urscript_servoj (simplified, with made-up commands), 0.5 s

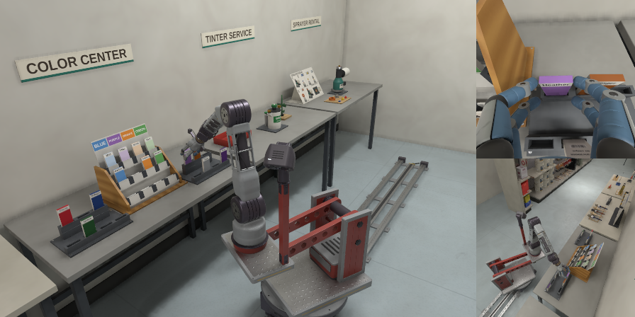R joints 88 4 118 48 23 26, 407 -568 132, 31 -63 -72, -89 -45 0, 55, tips 18 -35 147, 18 35 147, -18 34 146, -18 -34 146. Torso joints 140. Base. Camera 873 1214 903, -36 -84 -41, -91 42 -6
servoj([1.5350, 0.0768, 2.0619, 0.8345, 0.3999, 0.4611])
rq_move(144)
set_thumb([0.018, -0.035, 0.147])
set_index([0.018, 0.035, 0.147])
set_middle([-0.018, 0.034, 0.146])
set_ring([-0.018, -0.034, 0.146])
set_torso([0.140])
set_base([0.000, 0.000, 0.0000])

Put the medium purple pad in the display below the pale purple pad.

servoj([1.5343, 0.0791, 2.0531, 0.7993, 0.4117, 0.4983])
rq_move(192)
set_thumb([0.018, -0.023, 0.147])
set_index([0.018, 0.025, 0.147])
set_middle([-0.018, 0.023, 0.147])
set_ring([-0.018, -0.023, 0.147])
set_base([0.000, 0.000, 0.0002])
